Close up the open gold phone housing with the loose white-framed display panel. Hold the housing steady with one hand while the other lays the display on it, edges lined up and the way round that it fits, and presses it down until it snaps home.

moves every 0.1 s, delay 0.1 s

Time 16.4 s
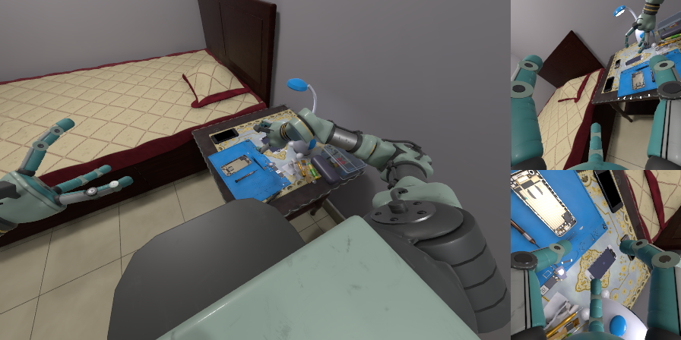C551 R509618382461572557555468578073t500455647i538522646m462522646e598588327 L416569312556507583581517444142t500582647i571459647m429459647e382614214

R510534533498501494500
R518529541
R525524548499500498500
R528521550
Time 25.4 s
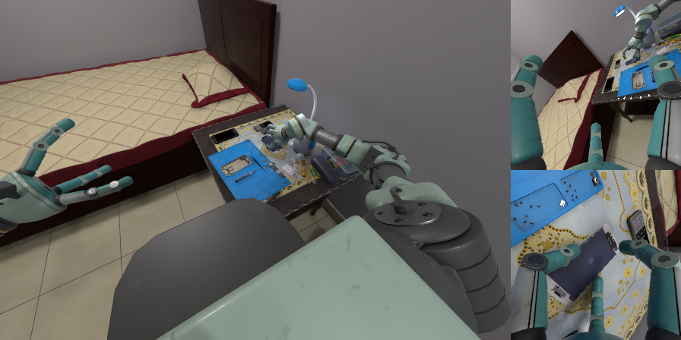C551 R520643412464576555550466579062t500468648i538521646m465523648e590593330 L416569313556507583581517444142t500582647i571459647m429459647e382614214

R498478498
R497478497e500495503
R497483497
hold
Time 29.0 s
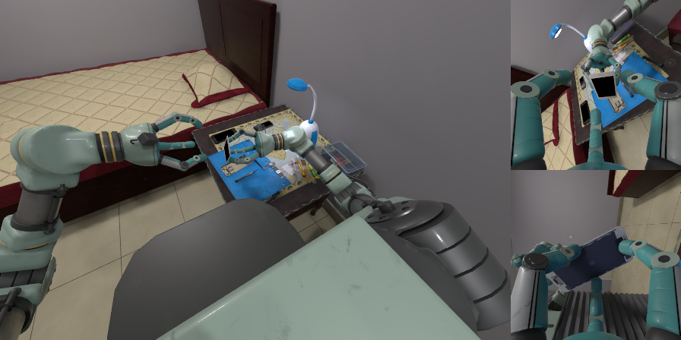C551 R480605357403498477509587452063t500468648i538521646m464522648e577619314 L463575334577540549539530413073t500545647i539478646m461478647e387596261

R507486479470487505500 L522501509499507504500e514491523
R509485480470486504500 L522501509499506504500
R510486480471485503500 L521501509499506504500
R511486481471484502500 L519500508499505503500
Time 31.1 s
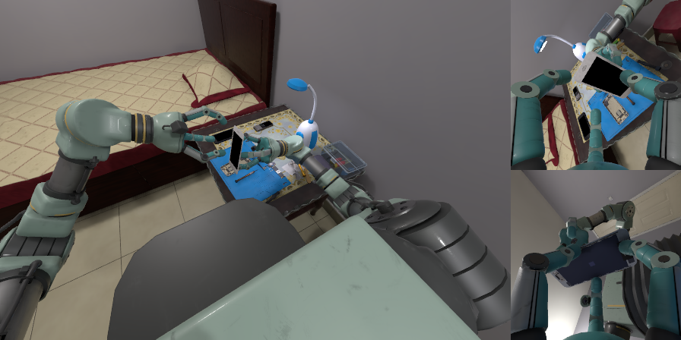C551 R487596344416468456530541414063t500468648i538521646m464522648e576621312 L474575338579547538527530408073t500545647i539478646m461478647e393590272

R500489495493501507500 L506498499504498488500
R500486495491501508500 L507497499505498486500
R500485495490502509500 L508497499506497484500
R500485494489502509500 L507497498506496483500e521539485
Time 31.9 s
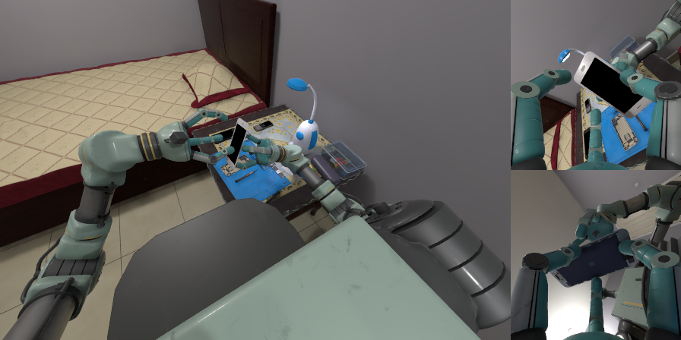C551 R487587342423446467521528406063t500468648i538521646m464522648e572629303 L479574338587516547542529414073t500545647i539478646m461478647e404612263

R500492497 L502498496503498492500
R500495498
hold
hold
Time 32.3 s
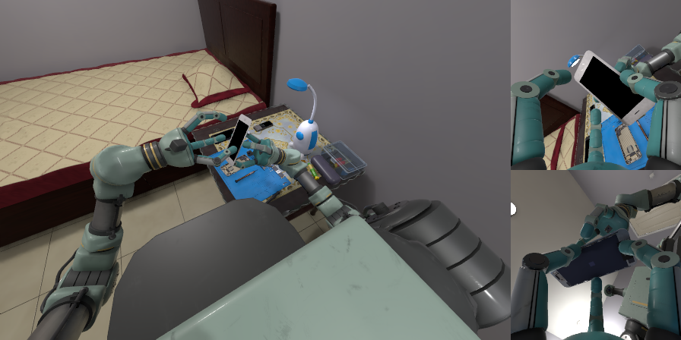C551 R487585341425441471519523405063t500468648i538521646m464522648e570631300 L480573338587507550546528416073t500545647i539478646m461478647e407615261

hold
L504502501500499500500
L508505502
L510507502499499500500
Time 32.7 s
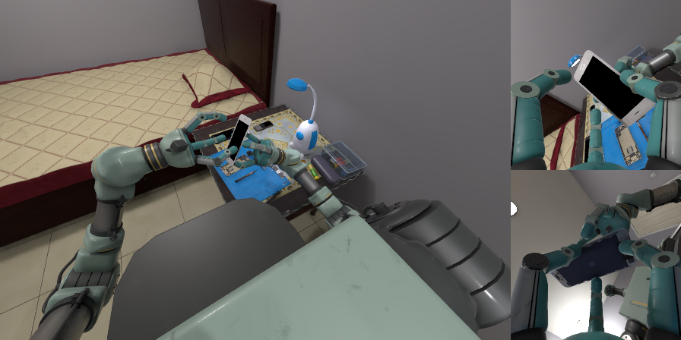C551 R487585341425441471519523405063t500468648i538521646m464522648e570631300 L481574338586507550547527416073t500545647i539478646m461478647e408616260

L508506502
L505503501500499500500
hold
hold
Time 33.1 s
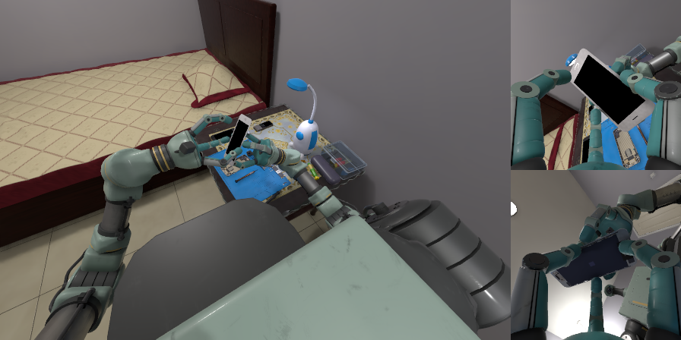C551 R487585341425440471519523405063t500468648i538521646m464522648e570631300 L483576339586507551547527416073t500545647i539478646m461478647e409617261

hold
L500499499m506504500
Lt500491500m505503501
Lm505503501
Lm505503501
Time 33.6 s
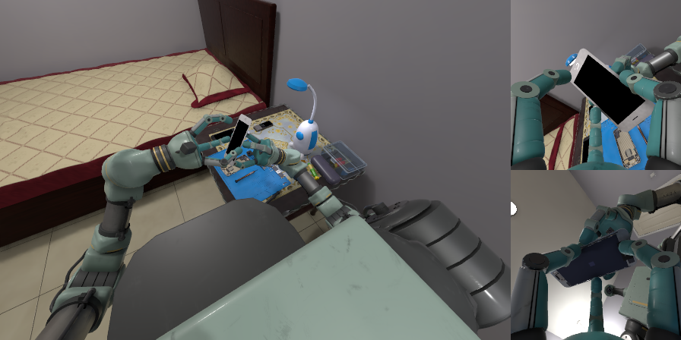C551 R487585341425441471519523405063t500468648i538521646m464522648e570631300 L483576339586507551548527416067t500540647i539478646m466479647e409617260

Lm505505500
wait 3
Lm503504500
hold
hold
Rt500493499m492504500
Rm491505500
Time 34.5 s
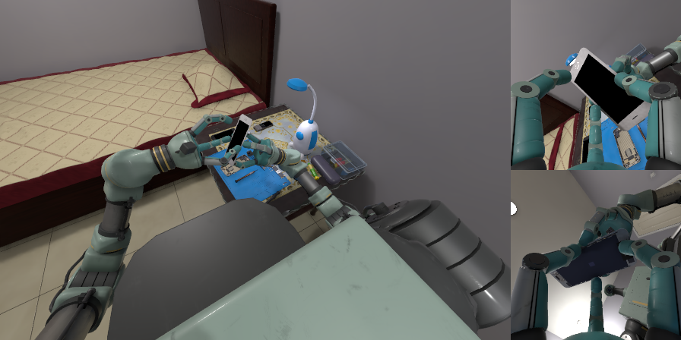C551 R487585341425440471519523405062t500468648i537521646m463522648e570631300 L483576339586507551548527416064t500537647i539478646m468481648e409617260

hold
Rt500492500m492505500
Rt500495500m500501500
Rm503499500
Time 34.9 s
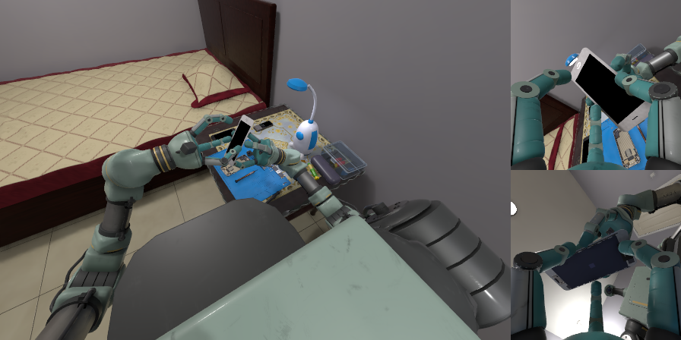C551 R487585341425440471519523405076t500459647i537521646m454528648e570631300 L483576339586507551548527416064t500538647i539478646m468481649e409617260

Rm504497500
Rm503498500
hold
hold
R503502500
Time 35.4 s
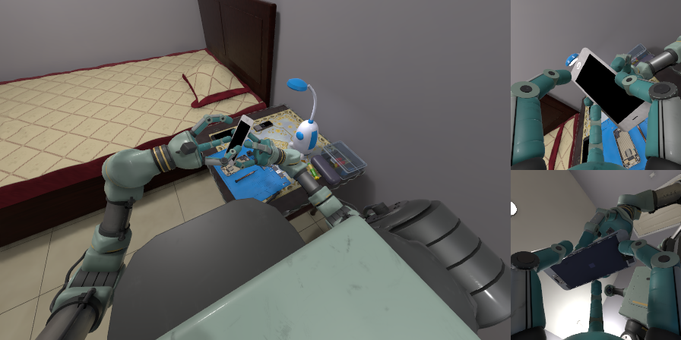C551 R487585341425441471519523405074t500457647i537521646m457526648e570631300 L483576339586507551548527416064t500538647i539478646m468481649e409617260

R507505502
R513509504t500501500
R516511505t500502500m499500499
R513508504t500503500
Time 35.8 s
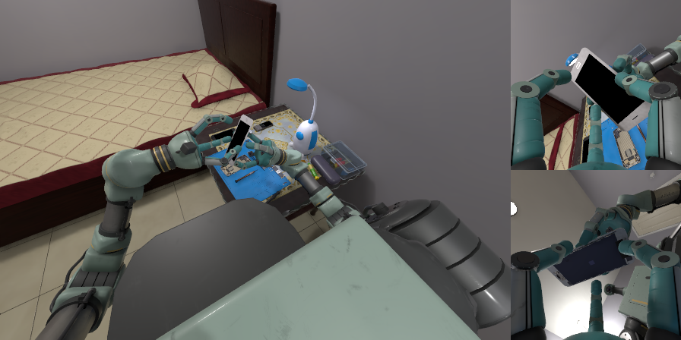C551 R489587342425441471519523405074t500457647i537521646m458526648e571631300 L483576339586507551548527416064t500538647i539478646m468481649e409617260

hold
Rm499500499
R500499499
hold
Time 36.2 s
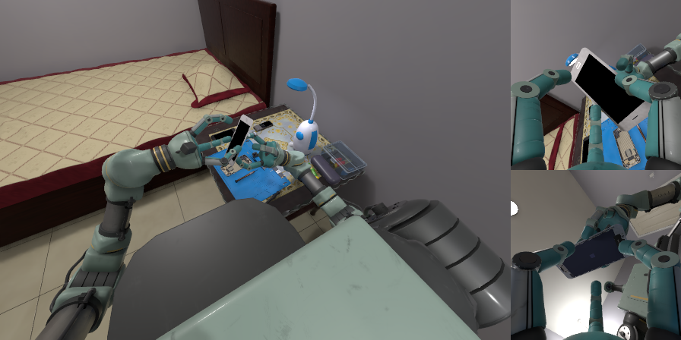C551 R492589343425441471519523405073t500460647i537521646m457525647e572630300 L483576339586507551548527416064t500538647i539478646m468481649e409617260

hold
Rt500505501i496498501m507496500
Rt500506502m503498502
Rt500511499i496498502m503498502
Rt500513497i496498501m503498501
Rt500513496i496498501m505497500
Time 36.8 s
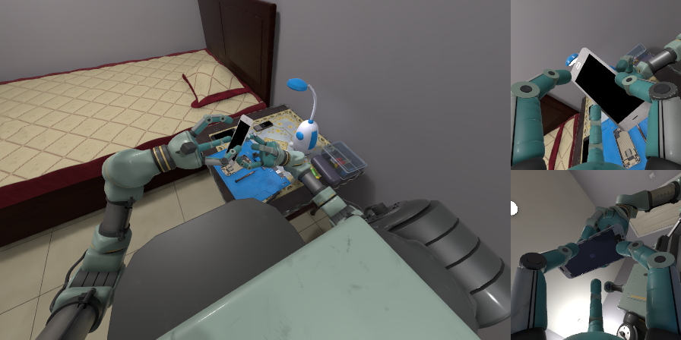C551 R492589343425441471519523405062t500468648i534519648m460523648e572630300 L483576339586507551548527416064t500538647i539478646m468481649e409617260

Rt500511497i495498500m506496500
Rt500509498i495497500m505497500
Rt500509498i495497500m505497500
Rt500508498i495497500m505497500
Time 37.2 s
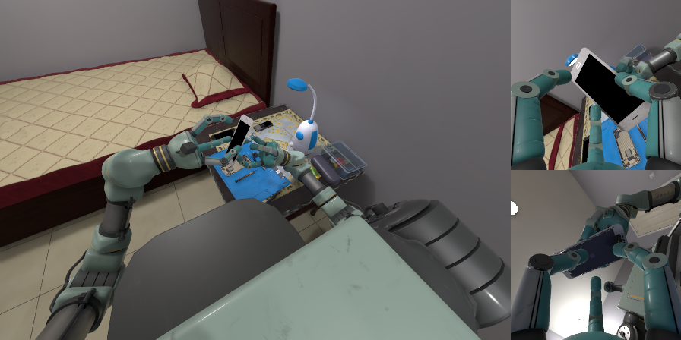C551 R492589343425441471519523405046t500481644i529517648m465520648e572630300 L483576339586507551548527416064t500538647i539478646m468481649e409617260

Rt500508498i495497500m505497500
Rt500508497i495497499m505497500
Rt500508497i494497499m505497500
Rt500508497i494497499m505497500
